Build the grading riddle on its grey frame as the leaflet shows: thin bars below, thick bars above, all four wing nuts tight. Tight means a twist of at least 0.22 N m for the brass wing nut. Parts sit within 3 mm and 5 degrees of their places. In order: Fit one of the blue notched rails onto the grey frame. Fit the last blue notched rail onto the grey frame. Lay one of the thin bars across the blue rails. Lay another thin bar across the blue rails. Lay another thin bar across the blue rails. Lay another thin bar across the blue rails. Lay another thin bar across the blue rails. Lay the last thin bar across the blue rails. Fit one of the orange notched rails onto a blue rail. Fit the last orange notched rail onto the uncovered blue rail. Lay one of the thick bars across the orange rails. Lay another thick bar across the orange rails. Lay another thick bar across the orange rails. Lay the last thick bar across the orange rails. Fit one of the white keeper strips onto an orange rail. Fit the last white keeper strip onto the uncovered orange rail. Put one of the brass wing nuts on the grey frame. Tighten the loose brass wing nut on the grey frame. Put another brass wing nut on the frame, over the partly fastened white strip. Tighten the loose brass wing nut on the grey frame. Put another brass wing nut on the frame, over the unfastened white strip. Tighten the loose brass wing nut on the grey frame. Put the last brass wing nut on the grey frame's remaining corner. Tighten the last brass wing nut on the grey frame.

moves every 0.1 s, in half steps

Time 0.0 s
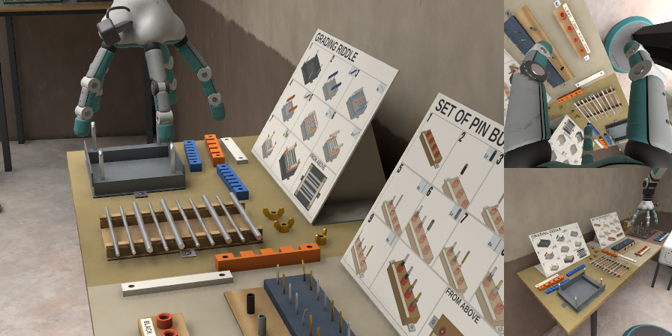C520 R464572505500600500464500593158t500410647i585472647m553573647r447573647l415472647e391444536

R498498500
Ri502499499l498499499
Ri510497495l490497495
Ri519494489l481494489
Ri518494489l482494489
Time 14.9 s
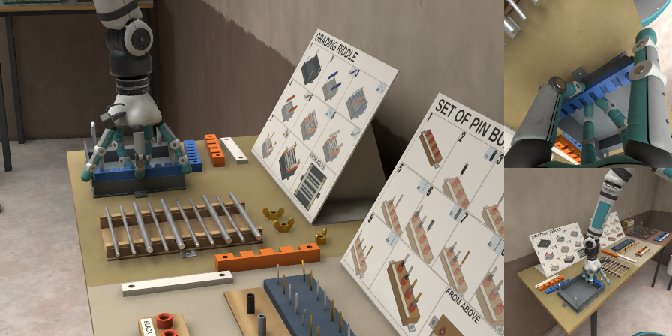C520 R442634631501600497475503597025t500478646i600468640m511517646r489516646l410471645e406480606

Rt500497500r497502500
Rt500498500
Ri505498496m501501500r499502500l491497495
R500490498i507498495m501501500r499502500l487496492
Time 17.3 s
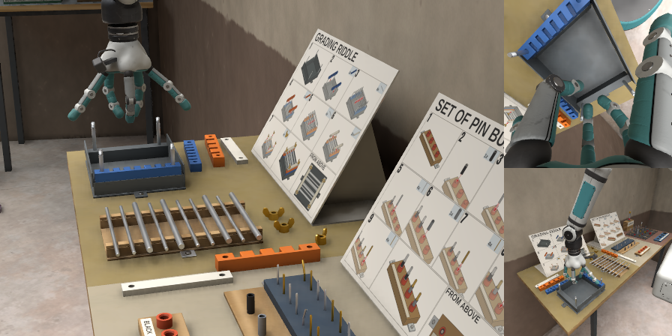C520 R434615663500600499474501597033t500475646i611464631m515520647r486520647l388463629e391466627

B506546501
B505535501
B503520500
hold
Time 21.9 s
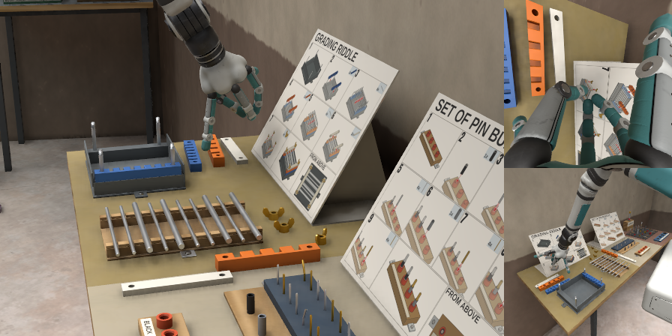C520 R494619672545583533577483439012t500486646i611464631m508511647r492511647l387463629e409485630

R475526510500510500500
R477528510500510500500
R483526506
R490522501
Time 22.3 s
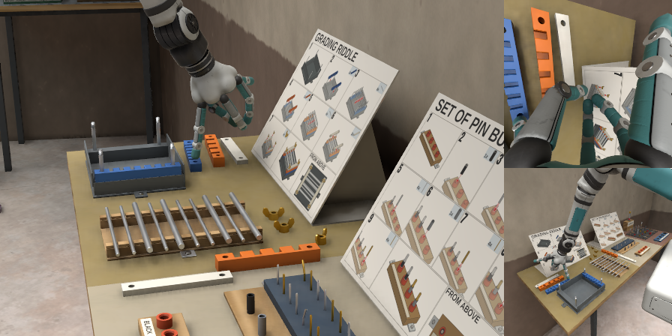C520 R490625675547583530573483434012t500486646i611464631m508511647r492511647l387463629e409487634

R501512488
R510502475l499500499
R518502459l498500499
R523500452502502498500
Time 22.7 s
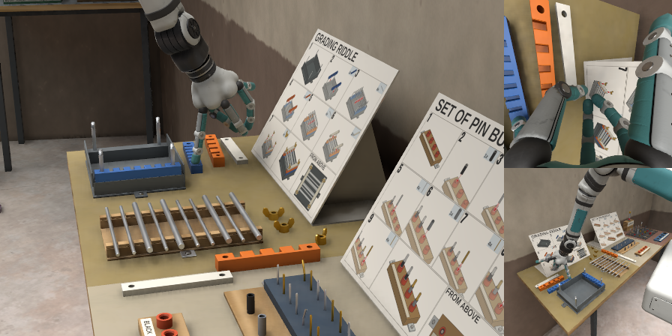C520 R491626671547584529573483434012t500486646i611464631m508511647r492511647l386462628e410488632

R525500450l499501499
R527500450l502503502
R527500450l502503502
R527500448l501503502
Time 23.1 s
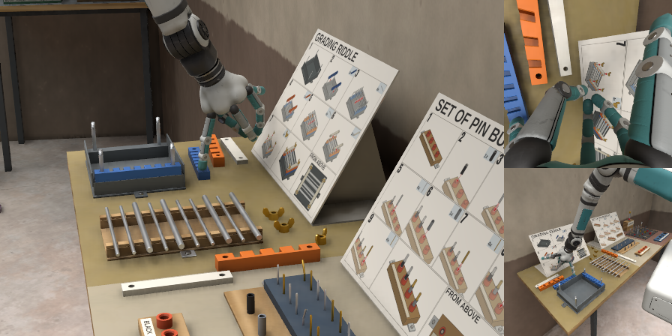C520 R496626661547584529572483433012t500486646i611464631m508511647r492511647l386462627e413489626

R527500448l502503503
R529500448
R529498450
R527498450l504503504
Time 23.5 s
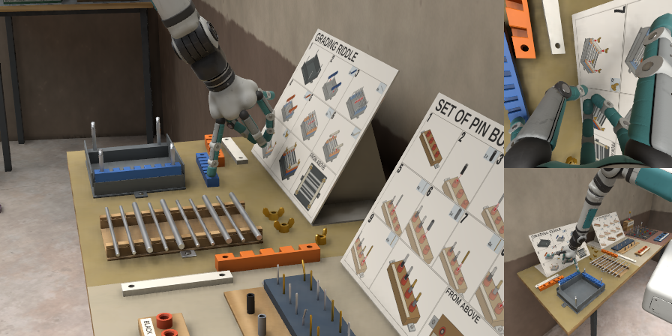C520 R501626651546584529572483433012t500486646i611464631m508511647r492511647l385463627e415490620

R529498450l504503505
R529500450
R527500450l503503504
R527500448
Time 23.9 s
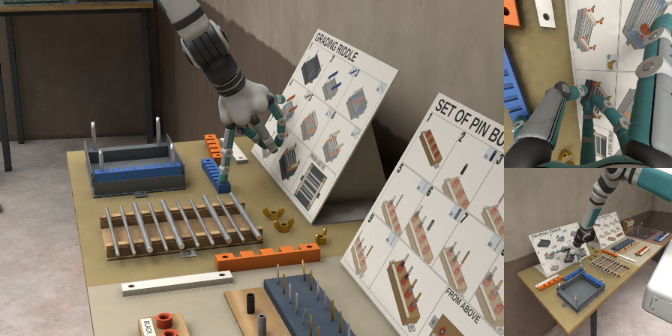C520 R506626641546584529572483433012t500486646i611464631m508511647r492511647l387463629e417492614

R527500450l503503503
R527500450l504504504
R522500460l505504505
R517500469l502503502
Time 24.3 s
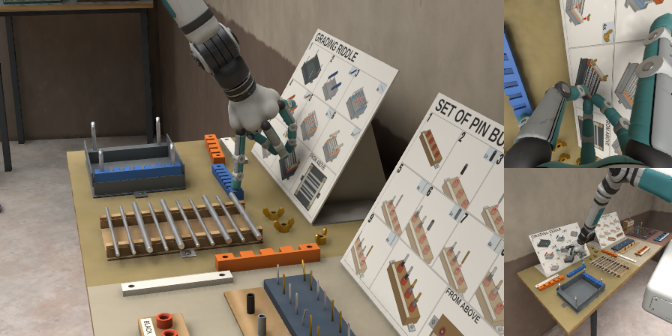C520 R511626632546584529572483433012t500486646i611464631m508511647r492511647l393465634e418494609

R512502483l499501499
Rl497501498
Rl496500497
Rl496500496
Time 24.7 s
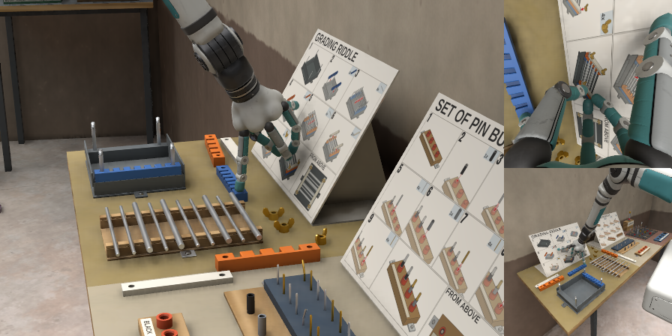C520 R512626630546584529572483433012t500486646i611464631m508511647r492511647l393466634e418494608

Rl496500496
R502500498t500499500m501501500r499501500l496499496
R502488498t500495500m503504500r497504500l495499495
R502472498t500492500m505507500r495507500l494499494
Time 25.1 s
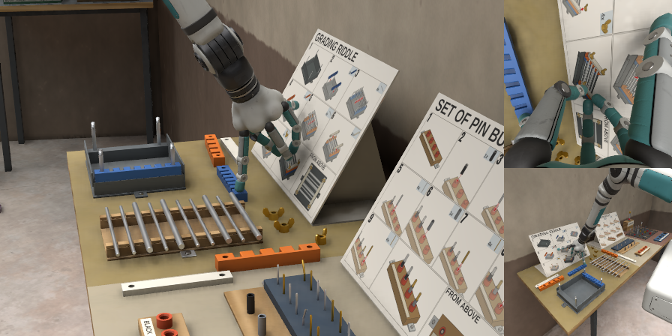C520 R512626630546584529572483433015t500484646i611464631m509513647r491512646l392466634e418494608

R500446498t500491500m506508500r494508500l494498494
R496428498500504500500l496498496
R490442499498516504500r498503500
R484474502497526506500m501501500l496498496
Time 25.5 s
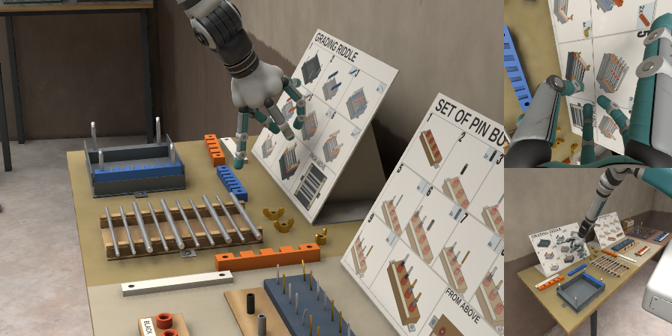C520 R512614630548584527569483429033t500476646i612464630m514520647r486520646l391465633e414485608

R484494502497528508500
R486496501497524506500
R488494501497520506500
R488494499497518506500
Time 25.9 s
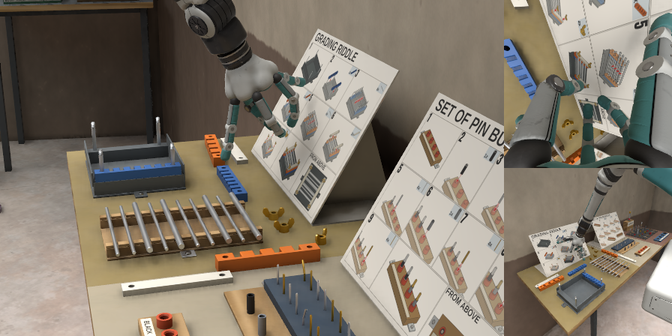C520 R509613630547586517556485419033t500475646i612464630m515520647r486520646l389464631e412482612

R488496499498518504500l497499497
R488498501500518504500
R490498501499520506500
R490498499499520506500
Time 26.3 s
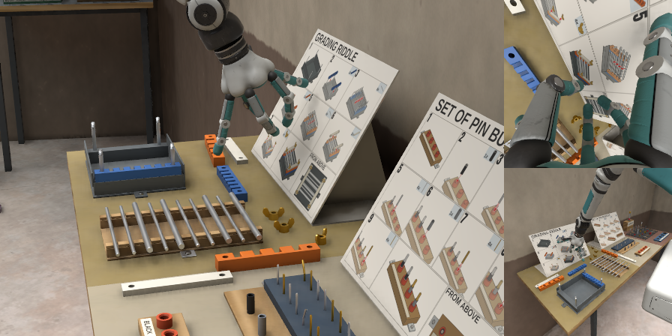C520 R507613630546588510545486412033t500475646i612464630m515520647r486520646l389464631e411481614

R488498499499522506500
R484498499499526508500
R484498499499530508500
R480498500501540512500
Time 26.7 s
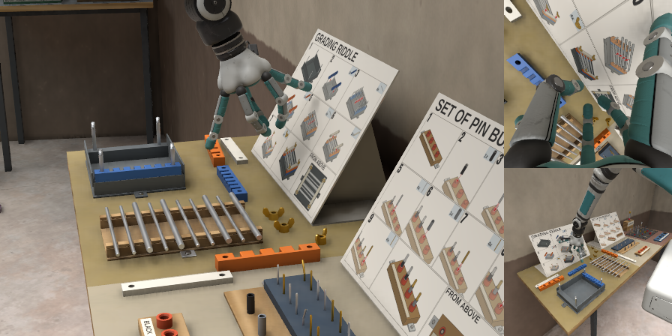C520 R504613630542591501529488405033t500475646i612464630m515520647r486520646l389464631e410480617

R476496502503552514500
R472496501502560516500
R466498503506568519500
R464498503508572519500
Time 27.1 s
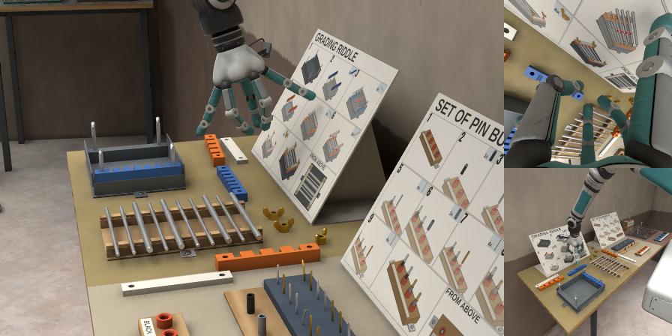C520 R498612631529595489488492401033t500475646i612464630m515520647r486520646l389464631e410481621

R464498501512574519500
R462498500514574517500
R462498498517574516500
R462502498519572514500
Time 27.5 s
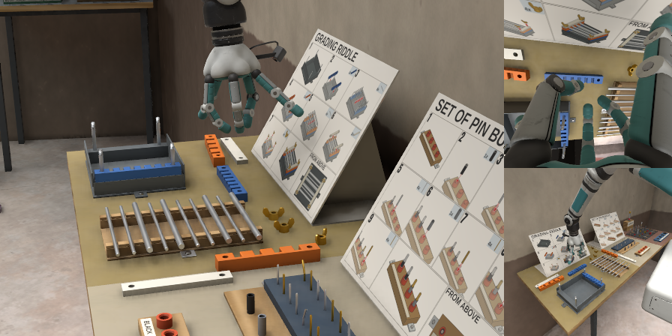C520 R490613631509599488439496421033t500475646i612464630m515520647r486520646l389464631e410482621

R464506499521572510500
R468522497519564508500
R476552498514544505500
R486576499506524503500
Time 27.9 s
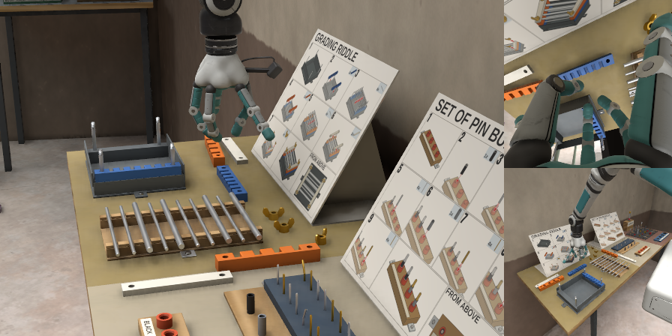C520 R483618631500600499411500455033t500475646i612464630m515520647r486520646l389464631e412484618

R494572499
R496554498
R498534498
R498518498502500498500
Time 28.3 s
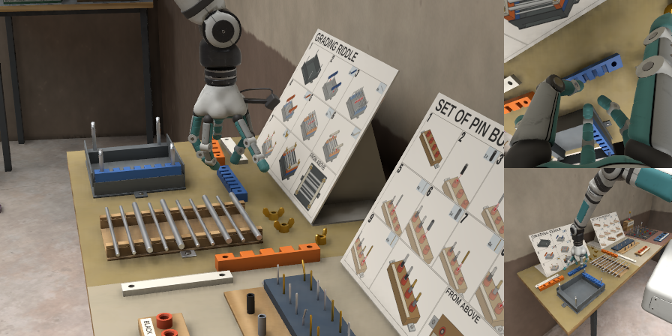C520 R483631631500600499409499459033t500475646i612464630m515520647r486520646l389464631e416492618

R498508498
hold
hold
hold
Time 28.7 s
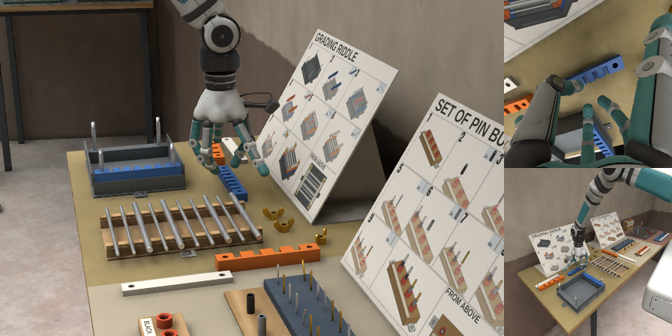C520 R483632631500600500409500459033t500475646i612464630m515520647r486520646l389464631e416493618

R498484500
R498466500500498500500
R498442500500494500500
R498428500500484500500
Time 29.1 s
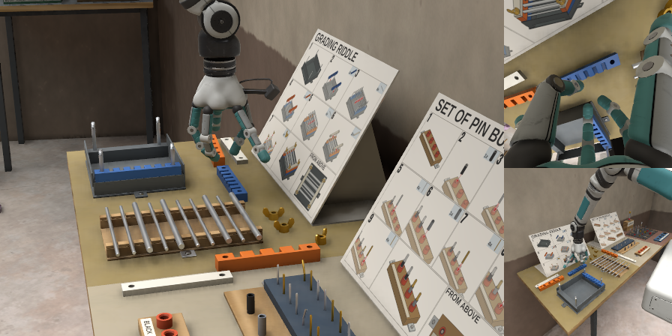C520 R483624631500600500410500456033t500475646i612464630m515520647r486520646l389464631e414488618

R502432502500460500500
R502452504500438500500
R501476506500428502500
R501490506500426502500
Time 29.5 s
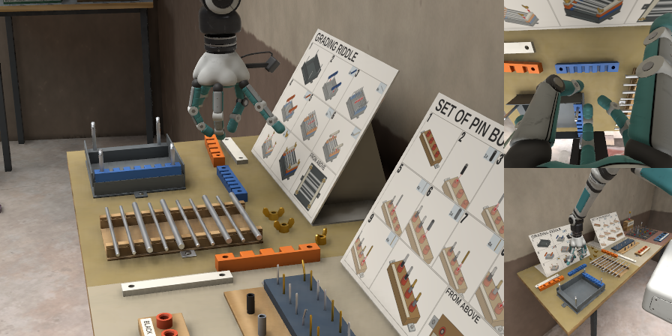C520 R483615633500600500439500421033t500475646i612464630m515520647r486520646l389464631e411482618

R501498506500426500500
R502498504500424500500
R502498504500424500500
R501498506500426500500
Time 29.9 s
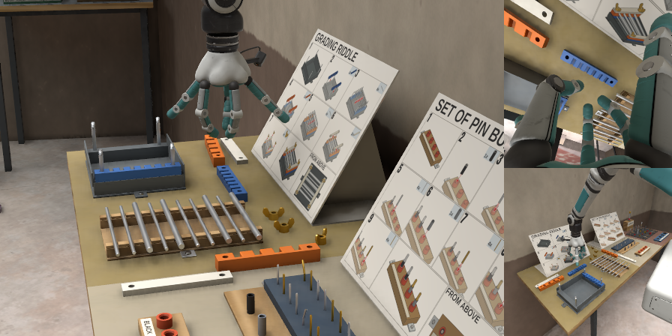C520 R484615634500600500483500401033t500475646i612464630m515520647r486520646l389464631e411482619

R501498506500426500500
R501498506500424500500
R502498504500424500500
R502498504500426500500
